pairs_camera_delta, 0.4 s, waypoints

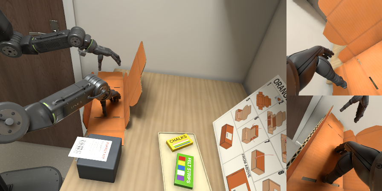R -148 50 877, 7 80 60, 18 -60 78, 81, tips 12 -9 102, 17 89 104, 3 90 105, -11 90 102, -24 88 85. L -166 -144 999, 17 75 64, -96 28 -7, 81, tips 12 10 103, 18 -89 104, 4 -90 106, -11 -90 102, -24 -88 86. Base. Camera 1442, 7 -79 -60

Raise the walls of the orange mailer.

R: position x=-1 y=+8 z=+4 rotation rx=-0.6 ry=-0.5 rz=-0.1 grip=-10 thumb thumb_x=+0 thumb_y=+2 thumb_z=+0 middle middle_x=+0 middle_y=-6 middle_z=+1 little little_x=+0 little_y=+0 little_z=+0 | L: position x=-27 y=+28 z=-45 rotation rx=-8.2 ry=+3.5 rz=+2.3 grip=-26 thumb thumb_x=+0 thumb_y=-18 thumb_z=+1 index index_x=+0 index_y=+18 index_z=+1 middle middle_x=+0 middle_y=+13 middle_z=+0 ring ring_x=+0 ring_y=+15 ring_z=+0 little little_x=+0 little_y=+9 little_z=+4 | base forward=+0 left=+0 turn_left=+0.0
